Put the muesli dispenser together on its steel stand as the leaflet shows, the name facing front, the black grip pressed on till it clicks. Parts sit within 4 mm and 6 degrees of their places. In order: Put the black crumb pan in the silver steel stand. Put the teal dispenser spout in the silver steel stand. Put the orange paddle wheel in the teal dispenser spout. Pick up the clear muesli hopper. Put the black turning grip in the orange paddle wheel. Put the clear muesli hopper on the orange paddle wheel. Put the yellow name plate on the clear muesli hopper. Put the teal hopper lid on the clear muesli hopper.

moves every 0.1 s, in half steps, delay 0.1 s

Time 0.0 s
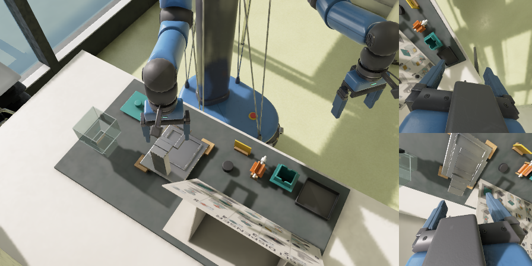C559 R476709371500599489600501506094e482677453 L602699387501599486594503533094e590669469

hold
B500501497
B499502489
B497504477
B496507466
L499498502 B495509456
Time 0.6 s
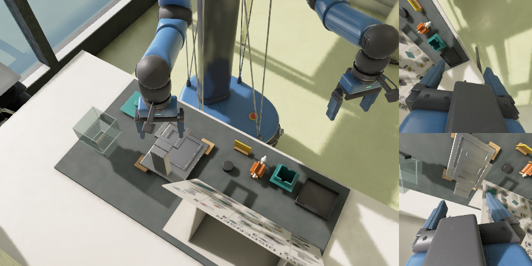C559 R471709375499599489600501502094e481677455 L597699384500599486596504528094e590669468

B494511447
R501498502 B493512439
B493514433
B493515428
B492515425
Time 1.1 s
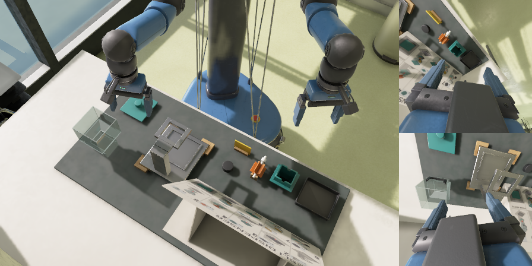C559 R447709397497599490598501479094e475677471 L572699377497599486600503506094e584669460

B492515423
B492515424
B493515426
B493514430
B493513435
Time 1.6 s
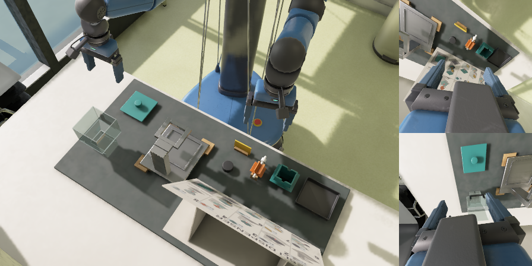C559 R425709431494599491588501452094e474677494 L539699376494599487597503477094e575669452

B493512442
B495510450
B496508460
B497506470
B498504481
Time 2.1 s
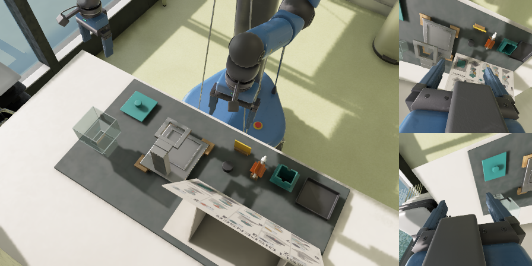C559 R416709457492599492576501435094e477677511 L518699381491599489591503458094e566669448

B499501492
hold
hold
hold
hold
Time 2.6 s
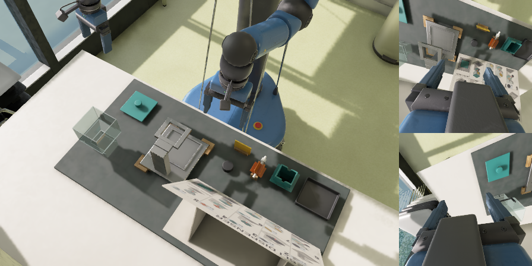C559 R415709460492599492575501434094e477677513 L515699382491599489590503456094e565669448

hold
R504500499499488502460 L512504497501492504460
R508500498498474507460 L523512492505484509460
R513500496497462511460 L535520486508476512460
R515500494496450516500 L547524482509468516500
R517500493497442520460 L556528478510462520500
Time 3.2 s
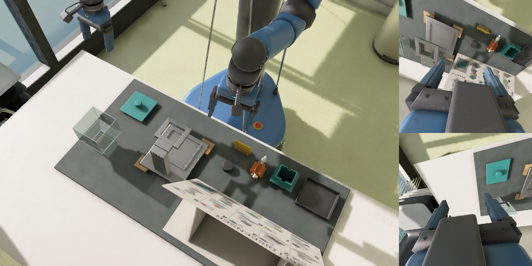C559 R417709459489599489585504448080e480678516 L519702380486599491594510467094e568670448

R519500493498436523462 L560530477510458522460
R521502492498434523500 L560532477513454523460
R521502492501434525500 L559532475513452525473
R520500490501434527500 L559530473513452525500
R520500490502434529500 L561530472515450523500
